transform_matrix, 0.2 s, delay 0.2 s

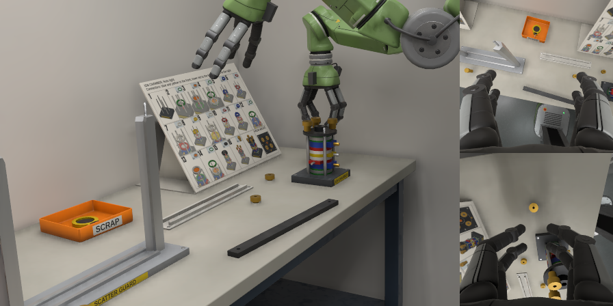R 552 -245 125, -1 1 -100, -100 9 1, 34, tips 18 -25 147, 18 25 147, -18 25 146, -18 -25 146. L 469 321 348, 47 8 -88, 17 -99 0, 126, tips 18 74 147, 18 -74 147, -18 -74 147, -18 74 147. Base. Camera -234 1352 478, 55 -80 -23, -83 -55 -5
right matrix: -0.093 -0.996 -0.010 0.552 -0.996 0.093 0.006 -0.245 -0.005 0.010 -1.000 0.125; gripper: 0.034; thumb: 0.018 -0.025 0.147; index: 0.018 0.025 0.147; middle: -0.018 0.025 0.146; ring: -0.018 -0.025 0.146
left matrix: 0.868 0.172 0.466 0.469 0.153 -0.985 0.080 0.321 0.473 0.002 -0.881 0.348; gripper: 0.126; thumb: 0.018 0.074 0.147; index: 0.018 -0.074 0.147; middle: -0.018 -0.074 0.147; ring: -0.018 0.074 0.147
base: 0.000 0.000 0.000

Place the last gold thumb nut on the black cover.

right matrix: -0.094 -0.996 -0.001 0.555 -0.996 0.094 0.001 -0.263 -0.001 0.001 -1.000 0.055
left matrix: 0.868 0.173 0.466 0.469 0.153 -0.985 0.080 0.321 0.473 0.002 -0.881 0.348
